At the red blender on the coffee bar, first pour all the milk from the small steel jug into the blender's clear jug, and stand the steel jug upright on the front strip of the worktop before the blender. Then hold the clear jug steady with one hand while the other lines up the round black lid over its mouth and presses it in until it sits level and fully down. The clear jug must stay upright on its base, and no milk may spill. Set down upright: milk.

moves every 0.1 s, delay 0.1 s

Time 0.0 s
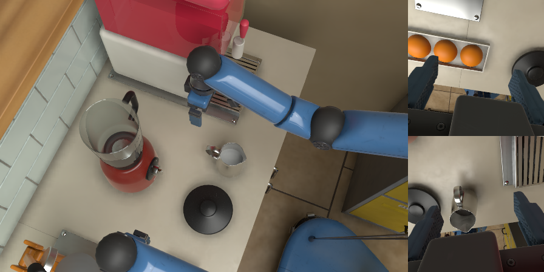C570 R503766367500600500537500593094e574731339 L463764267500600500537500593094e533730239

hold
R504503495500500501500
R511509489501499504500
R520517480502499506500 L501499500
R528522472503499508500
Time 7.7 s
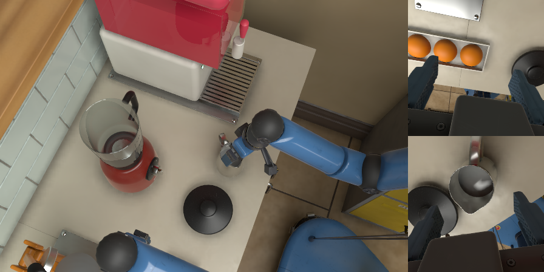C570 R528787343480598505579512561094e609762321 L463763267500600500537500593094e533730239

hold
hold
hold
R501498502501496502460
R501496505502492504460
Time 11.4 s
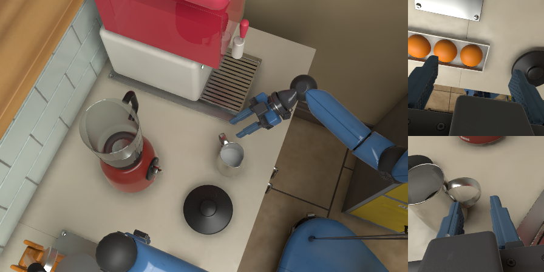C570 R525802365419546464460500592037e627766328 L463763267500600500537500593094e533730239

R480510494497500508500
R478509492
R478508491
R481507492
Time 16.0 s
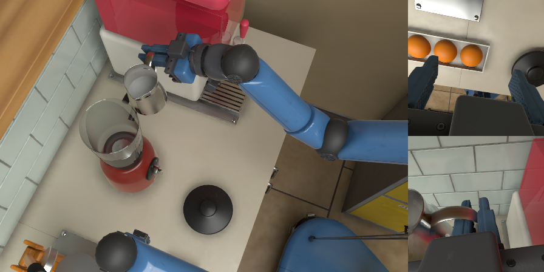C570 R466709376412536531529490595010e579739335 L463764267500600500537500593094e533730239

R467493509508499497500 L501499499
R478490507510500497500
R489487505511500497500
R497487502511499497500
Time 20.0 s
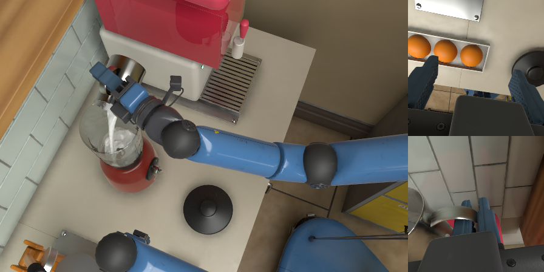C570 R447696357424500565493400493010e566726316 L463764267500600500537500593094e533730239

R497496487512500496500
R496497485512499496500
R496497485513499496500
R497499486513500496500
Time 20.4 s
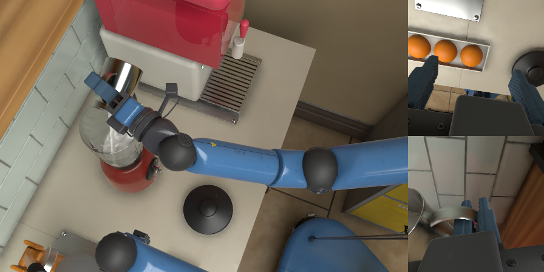C570 R445695351424493564488404474010e565726313 L463764267500600500537500593094e533730239

R496500485513500496500
R497500487511500496500
R497500490509500497500
R498500493506500498500
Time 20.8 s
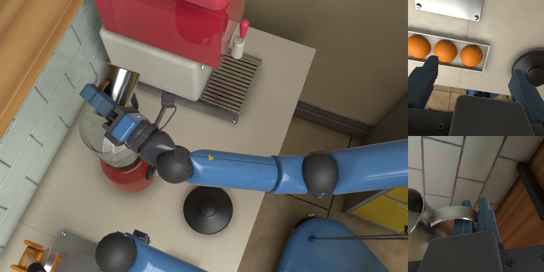C570 R444695346423486562482411458010e565726310 L463764267500600500537500593094e533730239

R500499496504500499500
hold
hold
hold
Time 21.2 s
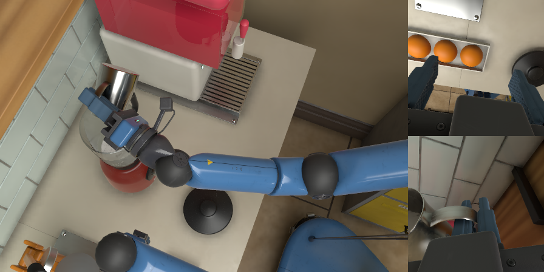C570 R443695344423484562481413454010e566726310 L463764267500600500537500593094e533730239

hold
hold
hold
hold
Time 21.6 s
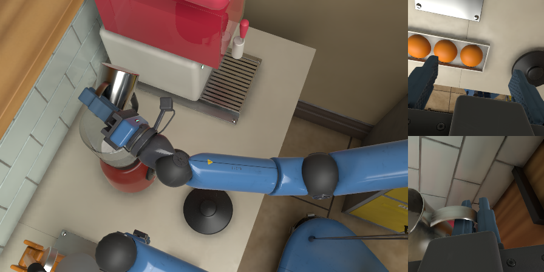C570 R443695344423484562481413454010e566726310 L463764267500600500537500593094e533730239

hold
hold
hold
hold
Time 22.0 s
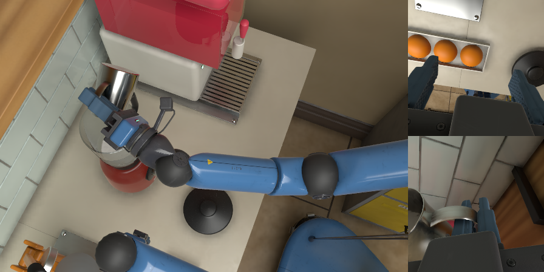C570 R443695344423484562481413454010e565726310 L463764267500600500537500593094e533730239

hold
hold
hold
hold
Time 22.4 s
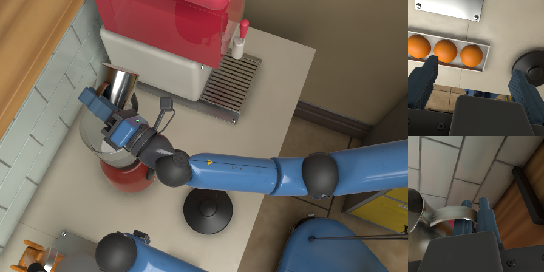C570 R443695344423484562481413454010e565726310 L463764267500600500537500593094e533730239

hold
R502499504497500501500
R504499509492500503500
R505499514488500504500
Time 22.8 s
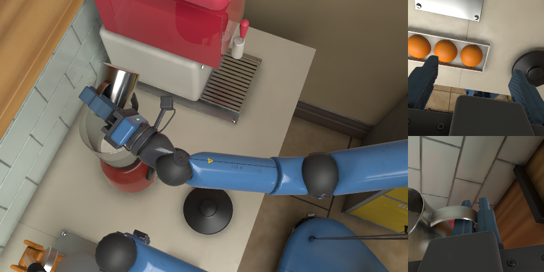C570 R443695345423485562482411457010e566726310 L463764267500600500537500593094e533730239

R506498518485500505500
R507499520483500505500
R508501520483500505500
R507502519483500506500
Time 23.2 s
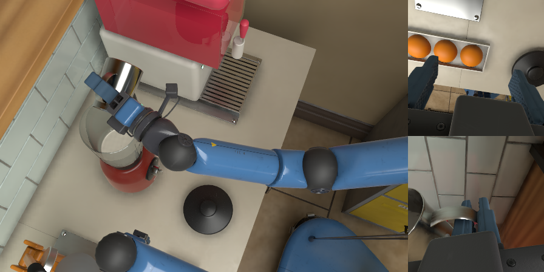C570 R446696353424495565489403480010e565726313 L463764267500600500537500593094e533730239

R507502519483500506500
R507502517483500505500
R507503517483501505500
R506503517483501506500
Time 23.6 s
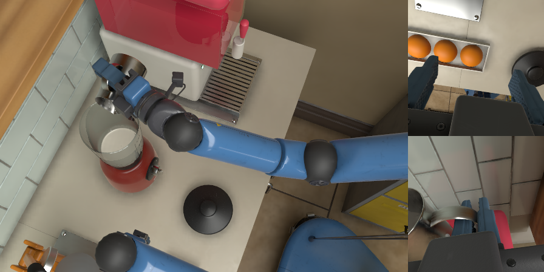C570 R448697362424506565497400506010e566727317 L463764267500600500537500593094e533730239

R506503517483500506500
R506502516483500505500
R506501515482500505500
R505501513482500506500
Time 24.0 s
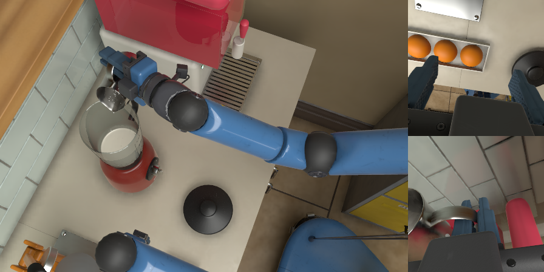C570 R451699369423517562505406533010e566726322 L463764267500600500537500593094e533730239

R505501512483500506500
R505500511483500505500
R505500511483500505500
R508500508483500506500
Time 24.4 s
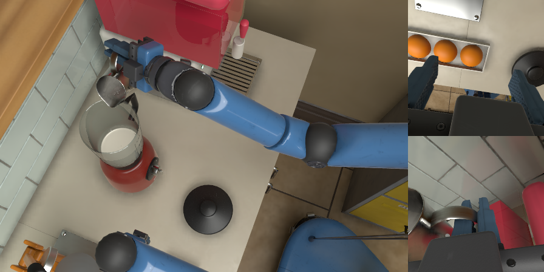C570 R452700374421527556513419557010e566725327 L463764267500600500537500593094e533730239

R513502505482500506500
R520504500482500506500
R526505496483500506500
R529506494483500505500
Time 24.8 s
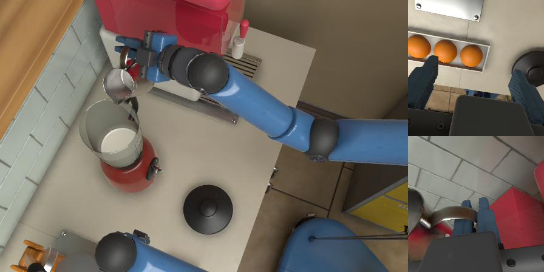C570 R459701376419534547519438576010e568727331 L463764267500600500537500593094e533730239

R530506494482500505500
R531506494482500506500
R531506493483500506500
R530506494483500506500
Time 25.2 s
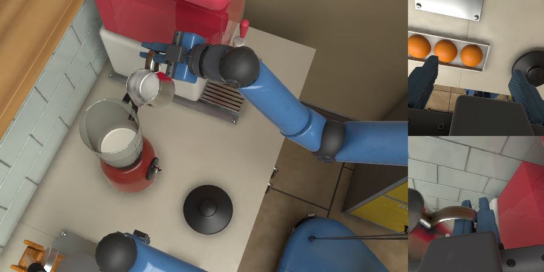C570 R472704373416539537523462590010e576736333 L463764267500600500537500593094e533730239

R530506494482500505500
R530507494482501505500
R530509493484501505500
R531517494488502504500
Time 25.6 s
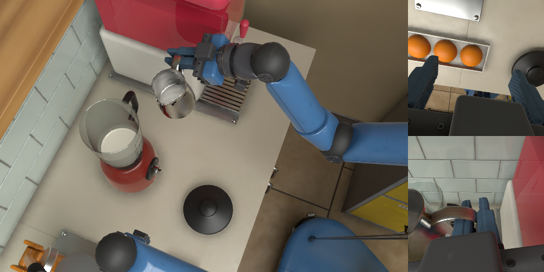C570 R485707371413540527525489596010e584743335 L463764267500600500537500593094e533730239

R531526494492504503500
R531535495496506502500
R532541495498507500500
R532543494499508500500
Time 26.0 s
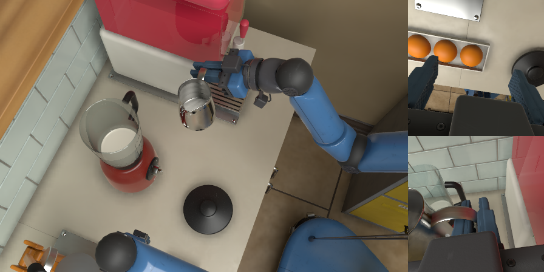C570 R499720369413540529532500595010e597754331 L463764267500600500537500593094e533730239

R532543494500508500500
R532543495500508500500
R532542495500507500500
R532542494500507500500
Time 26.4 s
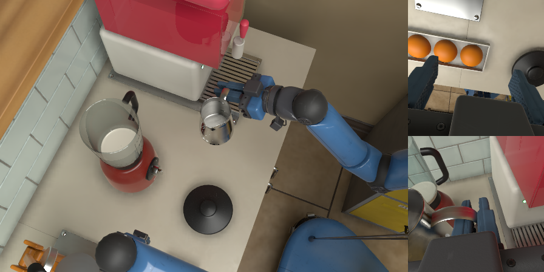C570 R513739367417540539543500590010e617765322 L463764267500600500537500593094e533730239

R532543495500508500500
R532543495500508500500
R532543494499507500500
R532542494499507501500
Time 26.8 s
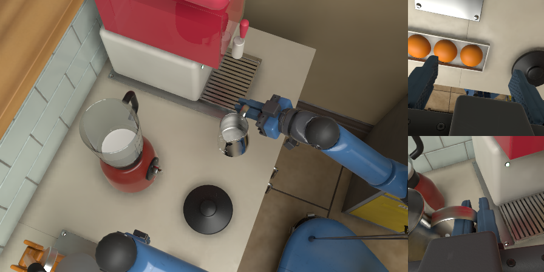C570 R527759365422540549553499585010e638769313 L463764267500600500537500593094e533730239

R531543495499507501500
R528545495499506500500
R524546495499505500500
R519548496
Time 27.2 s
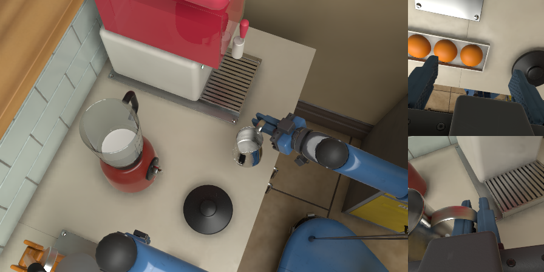C570 R540778363427540556561500579010e656768307 L463763267500600500537500593094e533730239

R514549497500501500500
R510546498
R507540498
R505531498
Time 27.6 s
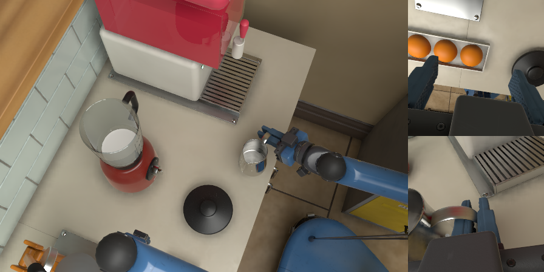C570 R545799362428540557562500578010e663766305 L463764267500600500537500593094e533730239

R502521499
R501512499
R501507499
hold
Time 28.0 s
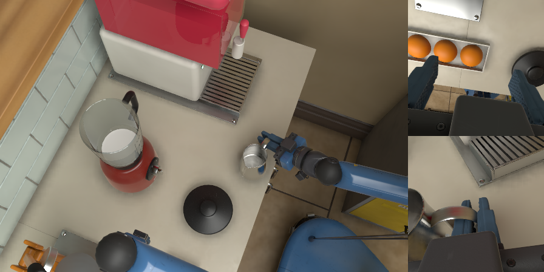C570 R546808362428540557562500578010e663766305 L463764267500600500537500593094e533730239

hold
R500499500
hold
R500499500500500500527 L500500500500500500486
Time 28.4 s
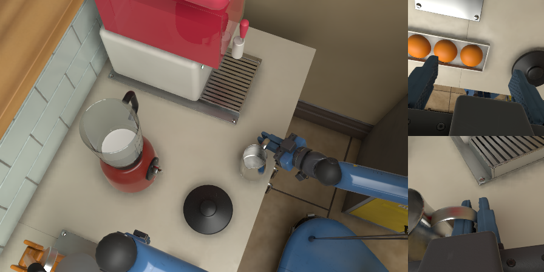C570 R546808362428540557562500578010e663766305 L463764267500600500537500593094e533730239

R500500500
hold
hold
hold
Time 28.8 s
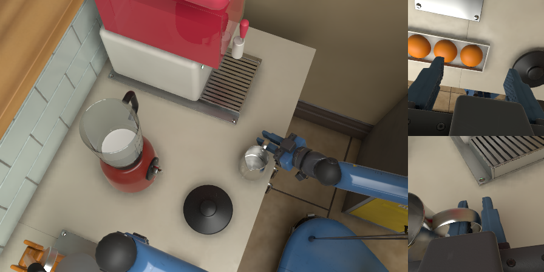C570 R546808362428540557562500578025e663766305 L463764267500600500537500593080e533730239

hold
hold
R501501499
R502502499
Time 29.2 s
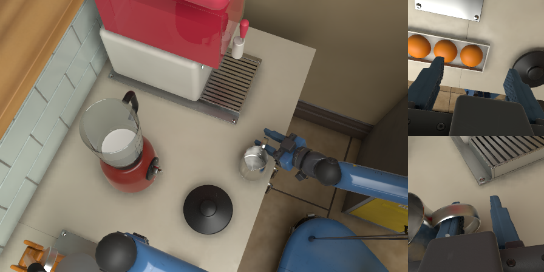C570 R546808362428540557562500578037e663766305 L463764267500600500537500593080e533730239

R502502498
R503501497
R509496493
R516491488
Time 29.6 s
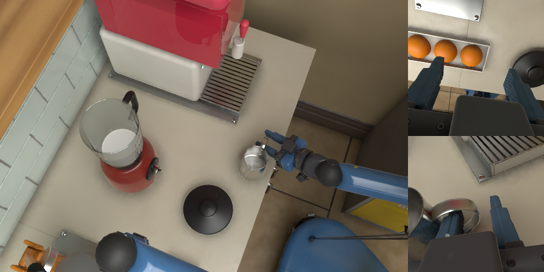C570 R547809361428540557562500578037e664766305 L463764267500600500537500593080e533730239

R522487482
R526485479
R522487482
R515487488 L501499500500500501500
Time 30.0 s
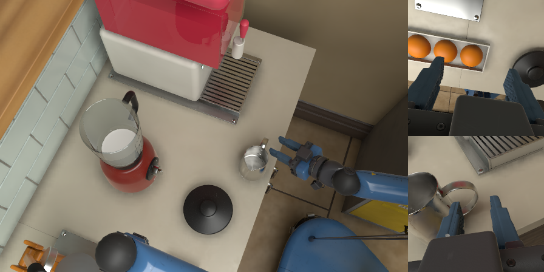C570 R557803353428540557562500578037e675763305 L463764267500600500537500593080e533730239

R507478494499500499500 L503502502501500503500
R500468498498500498500 L506506504503501507500
R494460501498499497500 L510508506505501511500
R488458502498498497500 L514509508506502514500
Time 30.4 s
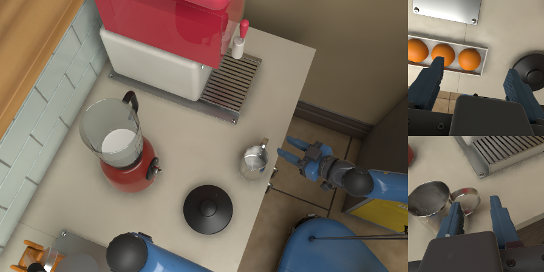C570 R560792351429543556562500578037e680760306 L465765269492600503538500593080e537734239

R476464504499495498500 L517511510506502514500
R462472506499493498500 L520513511506503513500
R453479509499492498500 L524516512506504511500
R448482509499491499500 L529520514505505509500
